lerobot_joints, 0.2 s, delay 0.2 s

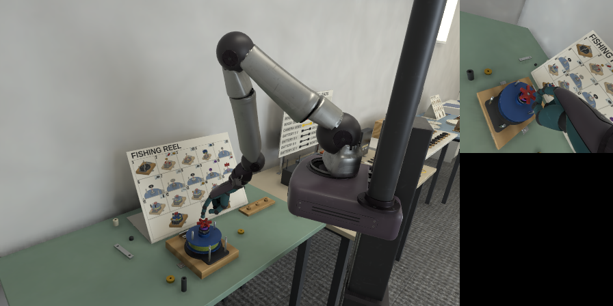R joints -18 56 -21 133 -23 -43 25, 390 12 148, -10 -1 -99, 99 13 -10, 0, tips 32 78 94, 29 110 121, 5 40 64, -10 38 58, -22 37 55. Torso joints 939. Base. Camera 17 857 732, 36 -86 -35, -91 -41 6
{"j1.pos": -18.2, "j2.pos": 56.5, "j3.pos": -20.6, "j4.pos": 133.4, "j5.pos": -22.6, "j6.pos": -42.8, "j7.pos": 25.2, "grip.pos": 0, "thumb_x.pos": 32.4, "thumb_y.pos": 77.8, "thumb_z.pos": 94.3, "index_x.pos": 28.9, "index_y.pos": 109.9, "index_z.pos": 121.4, "middle_x.pos": 5.1, "middle_y.pos": 39.9, "middle_z.pos": 64.1, "ring_x.pos": -9.6, "ring_y.pos": 38.0, "ring_z.pos": 58.5, "little_x.pos": -21.9, "little_y.pos": 37.1, "little_z.pos": 54.7, "t1.pos": 938.7, "forward.pos": 0.0, "left.pos": 0.0, "turn_left.pos": 0.0}

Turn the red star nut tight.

{"j1.pos": -18.2, "j2.pos": 59.3, "j3.pos": -20.6, "j4.pos": 136.0, "j5.pos": -20.6, "j6.pos": -47.9, "j7.pos": 23.4, "grip.pos": 0, "thumb_x.pos": 32.3, "thumb_y.pos": 77.7, "thumb_z.pos": 94.3, "index_x.pos": 29.0, "index_y.pos": 109.8, "index_z.pos": 121.5, "middle_x.pos": 5.1, "middle_y.pos": 39.9, "middle_z.pos": 64.0, "ring_x.pos": -9.7, "ring_y.pos": 38.2, "ring_z.pos": 58.4, "little_x.pos": -21.9, "little_y.pos": 37.4, "little_z.pos": 54.4, "t1.pos": 938.5, "forward.pos": 0.0, "left.pos": 0.0, "turn_left.pos": 0.0}
